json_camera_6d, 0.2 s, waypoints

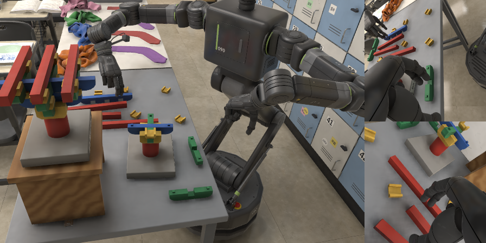R -269 -132 1257, -6 80 60, 48 54 -68, 58, tips 15 11 125, 24 83 126, 6 83 125, -10 40 66, -21 39 60. L 181 10 973, -6 80 60, 60 51 -62, 57, tips 15 -11 124, 24 -83 126, 7 -83 126, -10 -40 66, -21 -39 59. Base. Camera 1571, 5 -80 -60
{"right": {"position": [-0.269, -0.132, 1.257], "rotation": [0.873, -0.250, 0.419, 0.484, 0.545, -0.684], "gripper": 0.058, "thumb": [0.015, 0.011, 0.125], "index": [0.024, 0.083, 0.126], "middle": [0.006, 0.083, 0.125], "ring": [-0.010, 0.040, 0.066], "little": [-0.021, 0.039, 0.060]}, "left": {"position": [0.181, 0.010, 0.973], "rotation": [0.797, -0.322, 0.510, 0.601, 0.505, -0.619], "gripper": 0.057, "thumb": [0.015, -0.011, 0.124], "index": [0.024, -0.083, 0.126], "middle": [0.007, -0.083, 0.126], "ring": [-0.010, -0.040, 0.066], "little": [-0.021, -0.039, 0.059]}, "base": [0.000, 0.000, 0.000]}

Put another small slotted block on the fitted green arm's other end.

{"right": {"position": [-0.268, -0.133, 1.257], "rotation": [0.873, -0.250, 0.419, 0.484, 0.544, -0.685], "gripper": 0.058, "thumb": [0.015, 0.011, 0.125], "index": [0.024, 0.083, 0.126], "middle": [0.006, 0.083, 0.125], "ring": [-0.010, 0.040, 0.066], "little": [-0.021, 0.039, 0.060]}, "left": {"position": [0.182, 0.010, 0.973], "rotation": [0.798, -0.323, 0.509, 0.601, 0.504, -0.621], "gripper": 0.058, "thumb": [0.016, -0.010, 0.124], "index": [0.024, -0.083, 0.126], "middle": [0.006, -0.083, 0.126], "ring": [-0.010, -0.040, 0.066], "little": [-0.021, -0.039, 0.059]}, "base": [-0.004, 0.001, 0.043]}
